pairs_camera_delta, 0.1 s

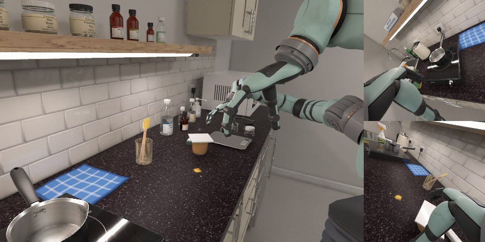R 177 16 1022, -3 100 -6, -99 -4 -15, 81, tips 13 -21 98, 18 100 98, 3 100 99. L 120 9 397, -5 95 30, 95 -5 31, 81, tips 13 10 103, 18 -89 104, 3 -90 105. Camera 468, 5 -95 -30

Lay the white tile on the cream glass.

R: position x=+13 y=-5 z=-3 rotation rx=-0.3 ry=-0.1 rz=-0.3 thumb thumb_x=-1 thumb_y=+0 thumb_z=-1 middle middle_x=+0 middle_y=+0 middle_z=+0 | L: position x=+0 y=+0 z=+0
